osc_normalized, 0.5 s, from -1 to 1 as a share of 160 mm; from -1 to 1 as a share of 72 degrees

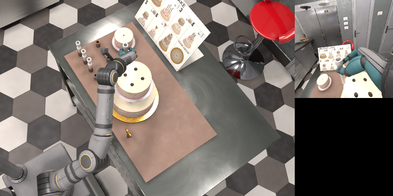R 583 273 414, 26 75 -61, 94 -33 0, 6, tips 14 26 105, 14 51 106, 6 38 53. Base. Camera 201 -299 1570, 27 28 -92, 83 -55 8

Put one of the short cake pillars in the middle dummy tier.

[0.152, -0.187, -0.264, 0.000, 0.000, 0.000, 1.00, 0.000, 0.000, 0.000, 0.000, 0.000, 0.000, 0.000, 0.000, 0.000, 0.000, 0.000, 0.000]
